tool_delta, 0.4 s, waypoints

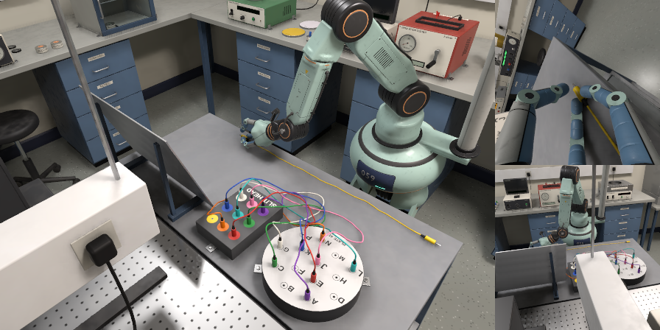R -36 750 1094, -60 51 62, 36 86 -36, 17, tips 0 -23 147, 12 6 146, -12 5 147. Base. Camera 766, -3 63 78, 100 4 0

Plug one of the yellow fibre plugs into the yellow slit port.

R500502502500500500483i487498493m513499493 B500500500
